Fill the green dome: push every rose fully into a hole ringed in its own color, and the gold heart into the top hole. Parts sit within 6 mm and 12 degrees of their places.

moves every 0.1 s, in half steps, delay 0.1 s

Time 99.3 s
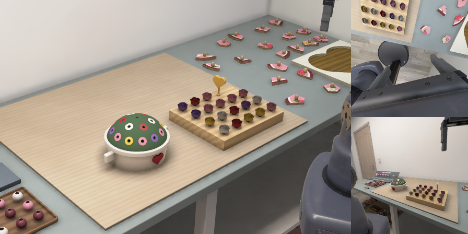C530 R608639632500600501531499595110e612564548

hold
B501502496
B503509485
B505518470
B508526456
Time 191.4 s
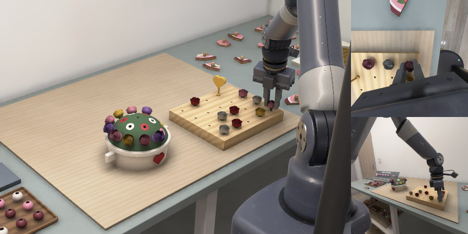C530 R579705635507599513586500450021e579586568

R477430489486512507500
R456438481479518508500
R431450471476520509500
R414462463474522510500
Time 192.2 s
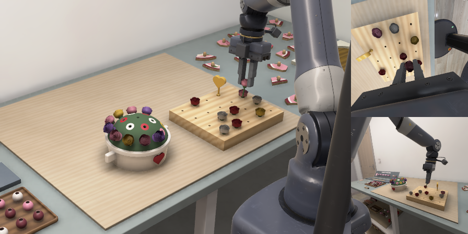C530 R553684625495598483571492430021e572583563

R403498453473522513500
R403500453474522510500
R401504454474524510500
R403504453473524513500
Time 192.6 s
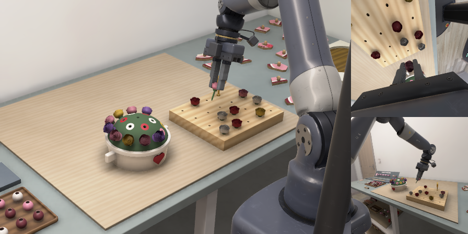C530 R532684615483592466560483422021e565586566

R406506452473522513500
R411508454475522512500
R426510460475522512500
R445512468476522509500
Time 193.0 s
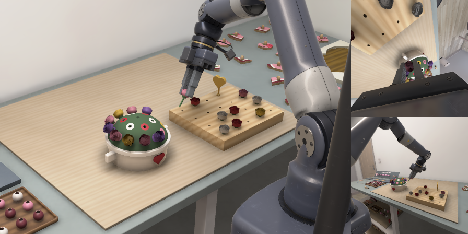C530 R511685606468582453548471417021e558591568

R465512477481518507500
R480510485487512506500
R492504493
hold
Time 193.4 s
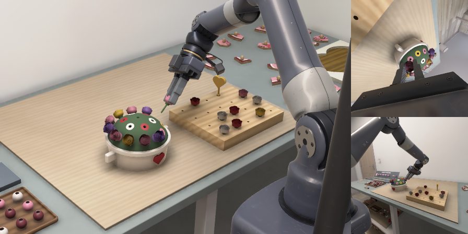C530 R501688601457573446540462417021e555594570

hold
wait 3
R504500498
hold
hold
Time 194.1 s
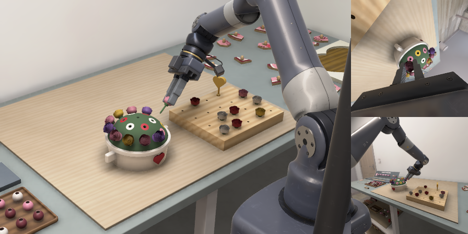C530 R501688600457572446539462416021e555594570

hold
R494506492
R489514485498500501500
R488516484
R489514485
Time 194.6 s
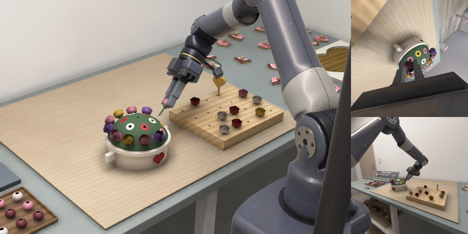C530 R500690599457572446539461417021e554595570

R489512485
R489514485
R488514484
R488514484
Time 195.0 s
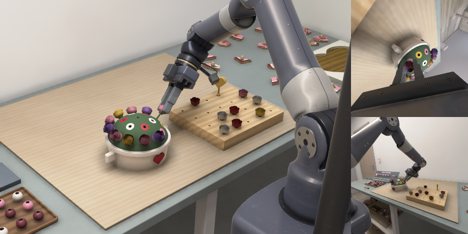C530 R497693596456572446539461417021e553596570

R489512485
R492510488
R497506493
hold
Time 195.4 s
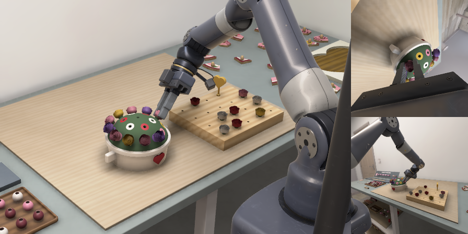C530 R495696594456572446540461417021e551596570

hold
R501500497500500500510
R501498497
hold
